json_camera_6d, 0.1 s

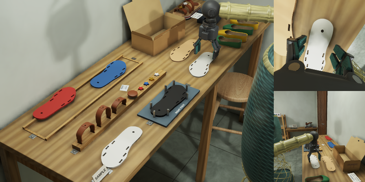R 341 -188 2054, 0 82 58, 85 30 -43, 84. Base. Camera 1080, 0 -82 -58
{"arm": {"position": [0.341, -0.188, 2.054], "rotation": [0.527, -0.490, 0.694, 0.850, 0.302, -0.432], "gripper": 0.084}, "base": [0.000, 0.000, 0.000]}

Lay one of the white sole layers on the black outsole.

{"arm": {"position": [0.341, -0.184, 2.058], "rotation": [0.527, -0.489, 0.695, 0.850, 0.302, -0.432], "gripper": 0.084}, "base": [0.000, 0.000, 0.000]}
